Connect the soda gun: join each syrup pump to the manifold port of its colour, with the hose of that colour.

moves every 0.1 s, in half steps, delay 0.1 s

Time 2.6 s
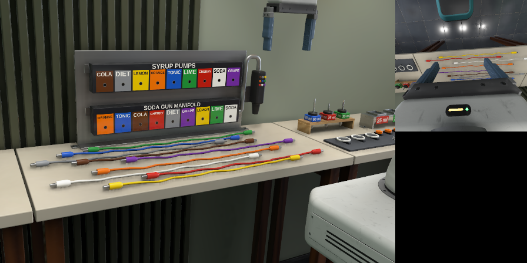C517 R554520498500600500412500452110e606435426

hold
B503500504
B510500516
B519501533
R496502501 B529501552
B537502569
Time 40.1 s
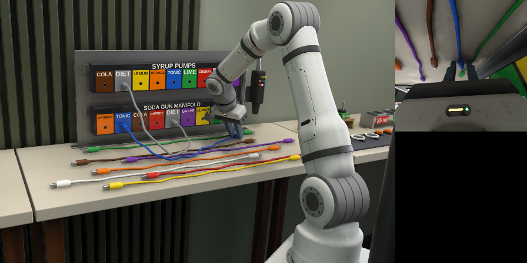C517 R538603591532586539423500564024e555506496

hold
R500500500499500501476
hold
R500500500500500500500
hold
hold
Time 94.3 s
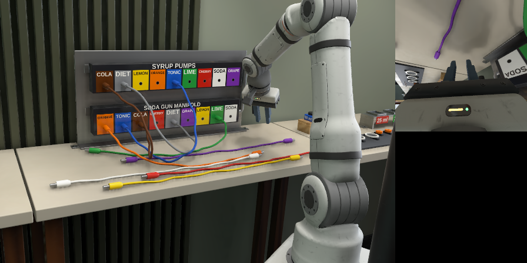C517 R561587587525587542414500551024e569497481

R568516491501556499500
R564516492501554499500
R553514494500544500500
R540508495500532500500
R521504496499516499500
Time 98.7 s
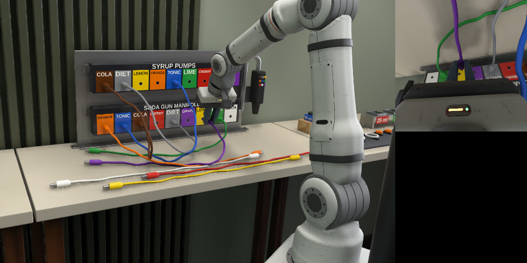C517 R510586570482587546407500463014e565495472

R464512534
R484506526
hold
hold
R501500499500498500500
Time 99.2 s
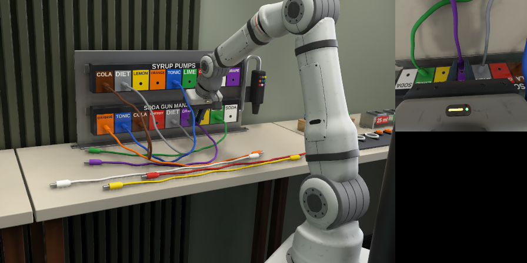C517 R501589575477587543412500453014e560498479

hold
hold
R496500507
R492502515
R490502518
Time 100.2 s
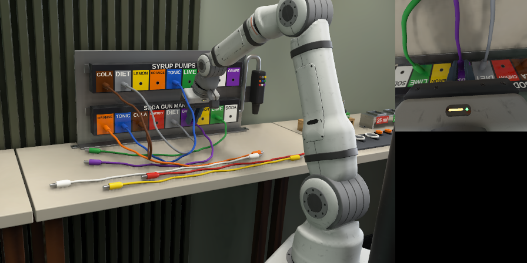C517 R498589580477587543412500452014e557500484

R482500531
R482500533
R482500533
hold
hold
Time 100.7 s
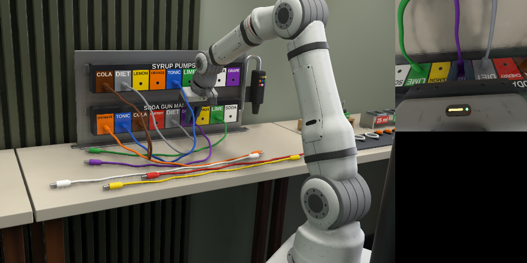C517 R497589582478589540412500452014e555501487

R485498525
R490498515
R496498504
R500498497
R503498492
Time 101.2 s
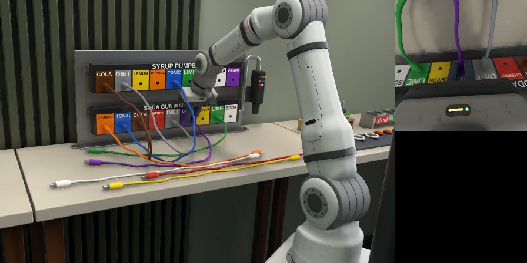C517 R497589582477588541412500453014e556501486

R505498490
hold
hold
R501498499500500500500
hold
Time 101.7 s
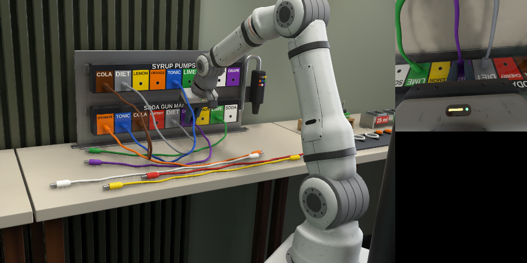C517 R497589582476587544412500452014e557500485

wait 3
R500500500
hold
hold
R500500500500500500510
hold
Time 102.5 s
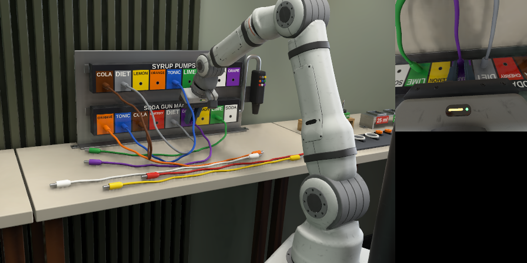C517 R497589582476587544412500452014e556500485

hold
hold
R503492494
R509468480499498499500
R515440466499496499500
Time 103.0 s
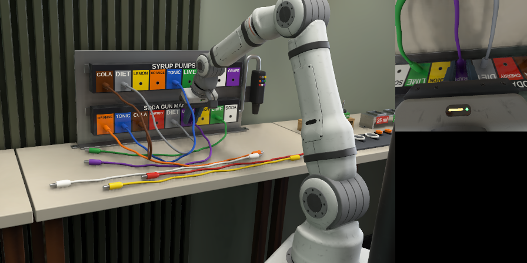C517 R497589582476587544412500452024e557500484

R518414464500488500500
R516398468500478500500
R513388473500468500500
R508386473500462500500
R500390459500456500500
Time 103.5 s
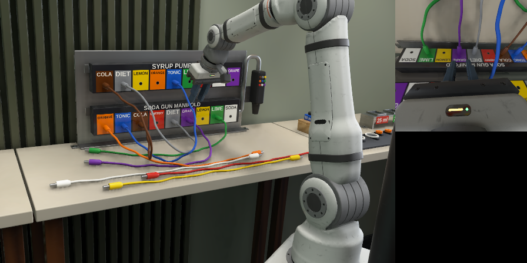C517 R502566573470587539421500439024e565495472

R488402437499452501500
R474428414499450501500
R462456398500452500500
R454480387500456500500
R451496384500458500500
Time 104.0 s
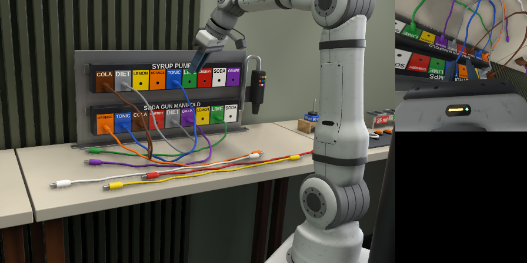C517 R497543554456587523454500411024e571493462

R451510384499456501500
R452522385499456501500
R455540391500456500500
R458560397500454500500
R466580408497454500500
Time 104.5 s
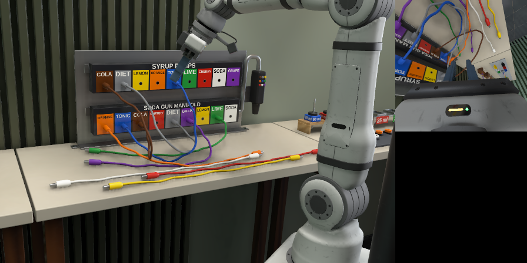C517 R483548521450587502498501400024e577493452

R474594420497456500500
R478604430499458501500
R479606437500462500500
R485608446500466500500
R489606456500472500500
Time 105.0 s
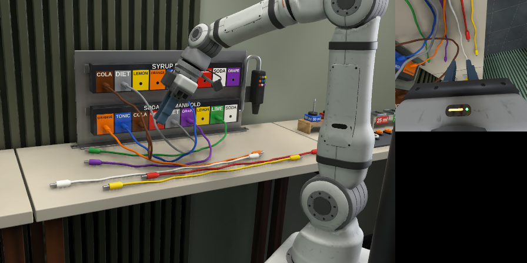C517 R477572502453587484533500406024e573493455

R494588473500484500500
R497564489500492500500
R500534497
hold
hold
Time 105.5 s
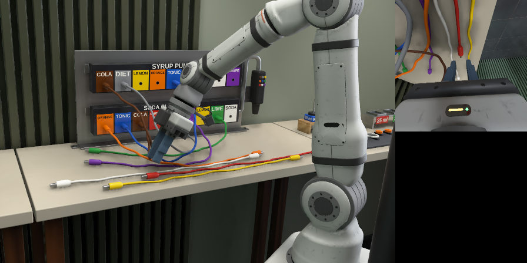C517 R475592496456587477546500411024e565494461

hold
hold
R499526499
R497550497499502501500
R496554498
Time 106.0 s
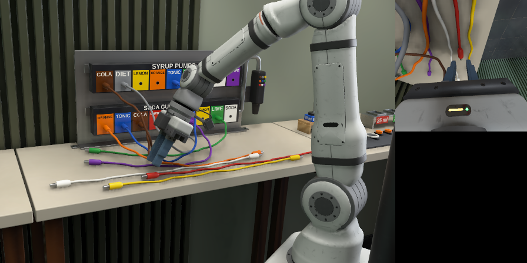C517 R475596495455587477546500411024e564494462

R499542499
R501524499
hold
R497508500500500497476
hold
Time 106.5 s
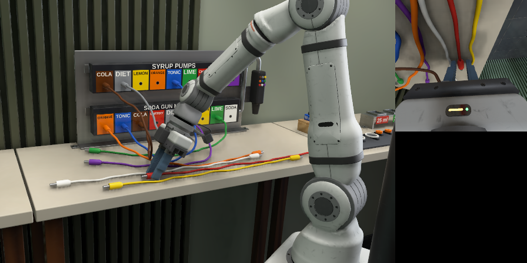C517 R475603495455586477545500411024e560495465

R499502501500500500500
R500500500
hold
hold
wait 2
R501466504500506500500
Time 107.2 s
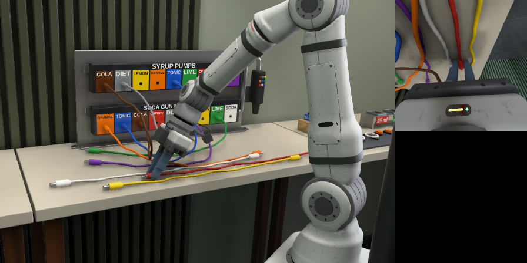C517 R475603495455586477545500411014e560495465

R504432513499514501500
R512414527498530504500
R517416542497544506500
R521418549498552507500
R520424550500554506500
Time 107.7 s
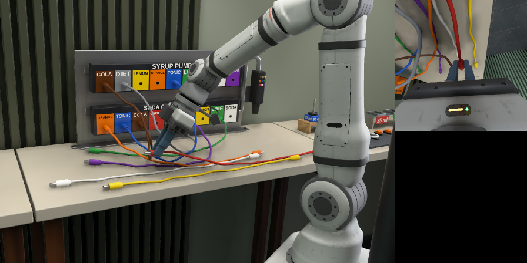C517 R477587501449585486526500403014e571493457

R517438556501554504500
R515452560500554503500
R509470565501556501500
R506486571501556499500
R502506575500554497500
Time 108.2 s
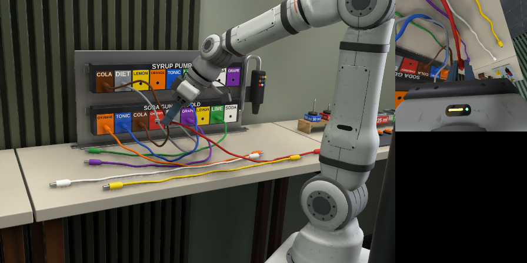C517 R482572516446583514475500403014e579493450

R501520579499554496500
R498534582496554496500
R498542585496554496500
R496546586496556496500
R495544585496554496500
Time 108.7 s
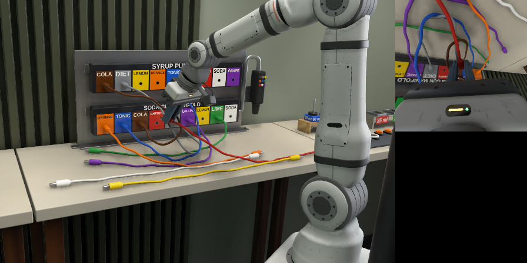C517 R481579540464586537428499431014e565494463

R489540582496542496500
R481534576497528497500
R477524563500514500500
R479516548
R488508525
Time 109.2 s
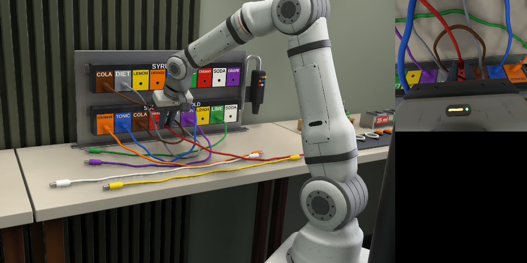C517 R477588559477587543412500453014e552498475

hold
hold
hold
R500500500
hold
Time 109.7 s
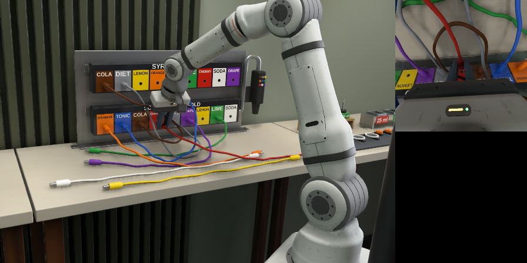C517 R476589562477587543412500453014e550500478

R501500501
R497500508
R494498517500502500500
R491498520
R492500518
R491500520
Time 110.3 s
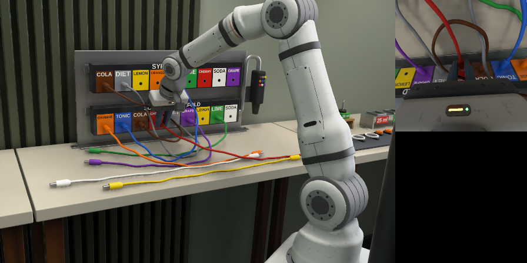C517 R474589565477587543411500454014e549501480

R490500521
R488498525
R487498527
R484498532
R482498536
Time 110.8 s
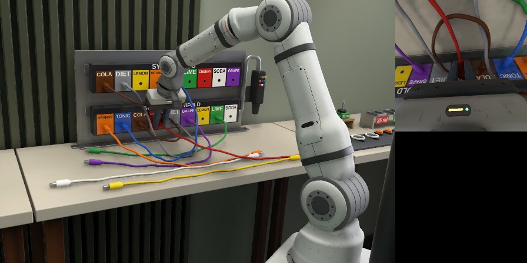C517 R473589568479589541411500454014e546503483

R481498538
hold
hold
R487498527
R491498517
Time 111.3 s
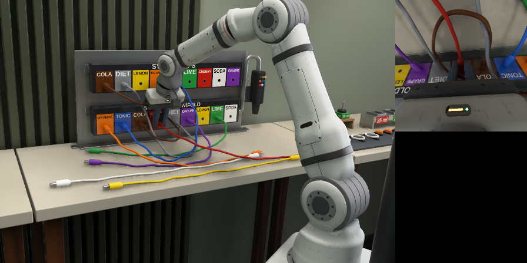C517 R472589569479589540411500454014e545504485

R497498506
R501496499
R504496493
hold
R503496492
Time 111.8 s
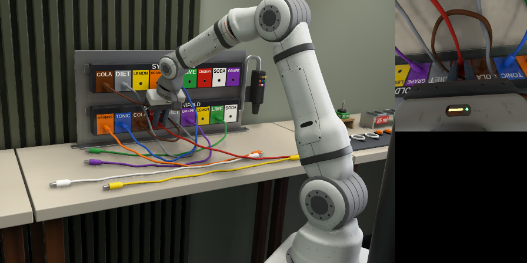C517 R472589569477587544411500454014e546502483

hold
hold
R501498499500500500500
hold
hold
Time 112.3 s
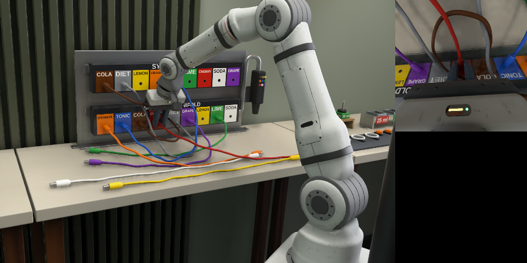C517 R472589569478587544411500454014e546502483

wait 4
R500500500
R500500500500500500510
hold
hold
hold
R503492497
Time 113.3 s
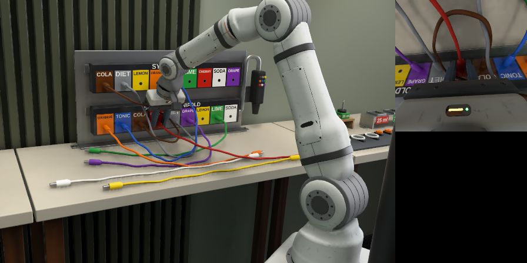C517 R472589569478587544411500454024e546502483

R510466482499500501500
R518436467499504501500
R519410465500512500500
R516396471499520499500
R515386475499530499500
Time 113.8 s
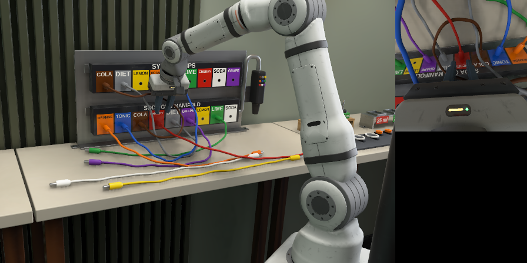C517 R476574563480587545409500459024e552499476

R522382477500536500500
R542390477500542500500
R569404476501546499500
R597432477501546499500
R618460479501544499500
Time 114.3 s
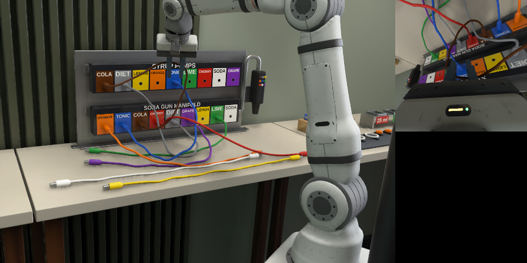C517 R487546556497587549400500495023e559496468

R636476484500542500500
R655480489503542500500
R518492499500500503500
R518492499
R523490503
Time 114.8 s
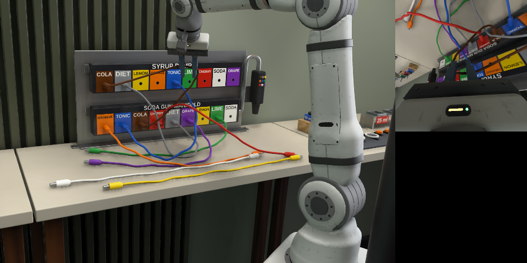C517 R495546552503588547400499507022e565494463

hold
hold
hold
R524490505
R521490505
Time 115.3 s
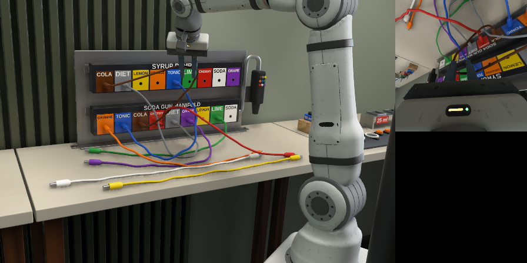C517 R495546552503588547400499507022e564494463

R521492505
R520492503
R518492505
R518492505
R515494505
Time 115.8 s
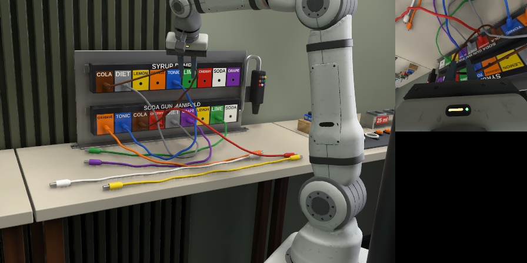C517 R494547552503588547400499508022e564494464

hold
R514494503
R514494503503502500497
hold
hold
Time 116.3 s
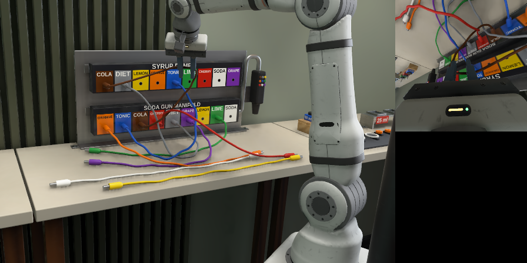C517 R494547552503588547400499508022e564494464

R514494503500504500503
hold
hold
hold
R490492490501502501504
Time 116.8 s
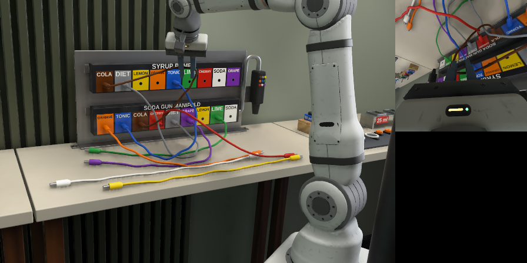C517 R494547552503588547400499508020e564494464

R470490474
R454488463
R447486462
R452476460
R461464462
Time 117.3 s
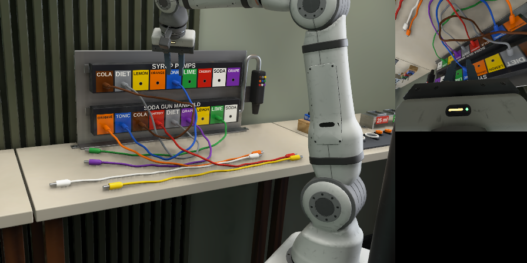C517 R483543543503588547400499509024e559495464

R474452464
R481446466
R487446469
R488452473
R492472486
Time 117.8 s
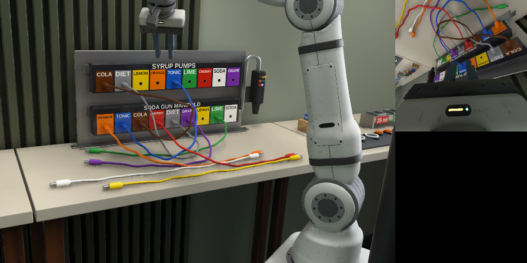C517 R478530534503588547400499509024e557495463

hold
R500500500
hold
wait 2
R516526491501512499500
R533554483501524499500
